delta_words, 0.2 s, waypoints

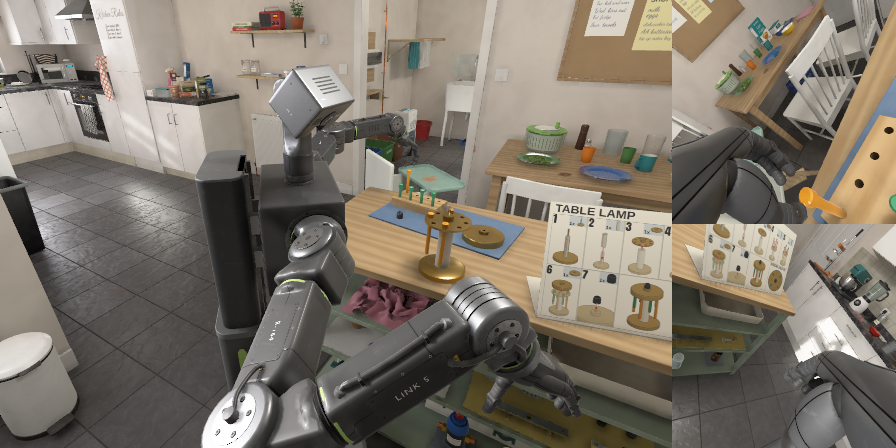R 252 452 344, 0 100 0, 99 0 16, 81, tips 13 -10 103, 18 89 104, 3 90 105, -11 90 102, -24 88 86. L 301 480 1494, -1 100 0, -85 0 -53, 25, tips 12 -20 105, 20 -58 106, 6 -58 106, -9 -34 55, -18 -33 50. Base. Camera 1476, 0 45 89, 100 1 0

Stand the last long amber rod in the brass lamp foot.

R right 0 L right 2 down 23 close 5t500496500i500504500m500504500r500500499l500500500 B500500499
